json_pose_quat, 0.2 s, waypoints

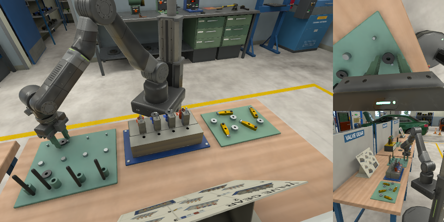R 583 -177 17, 0 0 -100, -97 -23 0, 43. Base. Camera 819 437 561, -70 -34 -63, -43 90 -1
{"arm": {"position": [0.583, -0.177, 0.017], "rotation": [0.001, 0.784, -0.620, -0.001], "gripper": 0.043}, "base": [0.000, 0.000, 0.000]}

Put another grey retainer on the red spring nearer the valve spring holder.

{"arm": {"position": [0.582, -0.176, 0.017], "rotation": [0.000, 0.784, -0.620, 0.000], "gripper": 0.024}}
